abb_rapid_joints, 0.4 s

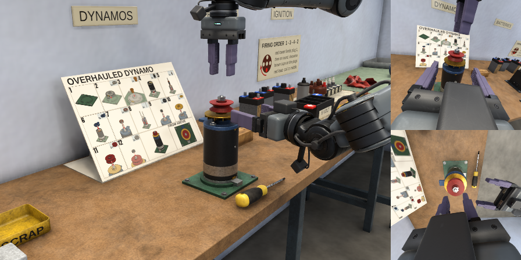R joints 25 3 -36 79 65 -108 89, 508 -130 296, 0 0 -100, -86 52 0, 34. L joints 4 7 -32 57 -27 34 -7, 446 -44 209, 59 -81 0, -81 -59 0, 82. Torso joints 726. Base. Camera 562 771 427, 1 -95 -30, -100 -1 -1
T_ROB_R: MoveAbsJ [24.7,3.1,-35.8,79.2,65.2,-108.2,89.4], vmax, fine, tool0;
T_ROB_R: g_MoveTo 34.0;
T_ROB_L: MoveAbsJ [4.0,7.2,-31.7,56.7,-27.3,33.8,-7.3], vmax, fine, tool0;
T_ROB_L: g_MoveTo 81.8;
Set_torso [726.4];
Set_base [0.0,0.0,0.0];

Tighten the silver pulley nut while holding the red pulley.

Stop;
